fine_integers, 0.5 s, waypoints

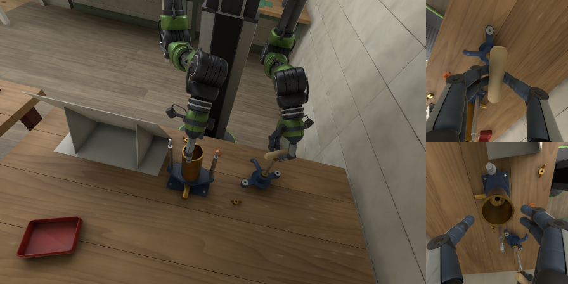R 536 1 232, 0 0 -100, -100 4 0, 81, tips 0 -49 146, 12 48 147, -12 48 147. L 475 278 215, 14 8 -99, 85 49 17, 14, tips 0 15 144, 12 -16 147, -12 -16 146. Base. Camera 903 57 742, -62 0 -79, -18 97 14
53560,135,23225,21801,-22604,-31,8062,0,-4943,14584,1152,4848,14667,-1152,4810,14703,47492,27826,21488,15277,26403,2202,1413,0,1501,14430,1151,-1598,14686,-1151,-1645,14634,0,0,0

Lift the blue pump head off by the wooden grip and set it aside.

53574,94,20219,21802,-22606,-28,8118,0,-4967,14583,1151,4882,14667,-1152,4921,14696,47419,27753,21507,15272,26396,2200,1767,0,1771,14477,1152,-1808,14692,-1152,-1954,14645,-18,15,-1
